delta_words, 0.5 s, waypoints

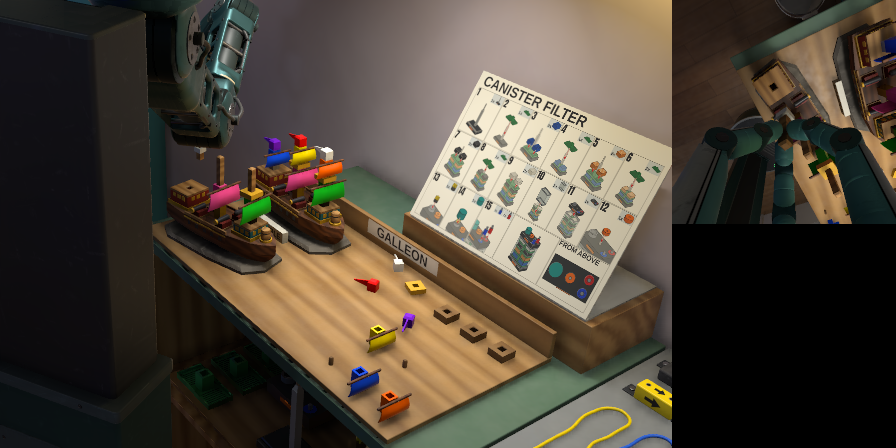R -212 674 1585, 0 100 5, 96 1 -27, 7, tips 0 -11 152, 10 6 152, -11 7 152. Base. Camera 1705, 3 48 88, 100 -6 0

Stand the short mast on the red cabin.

R left 24 down 51 away 15 tipnear 3 ccw 5 close 7t500507496i491495495m511494494 B500500500
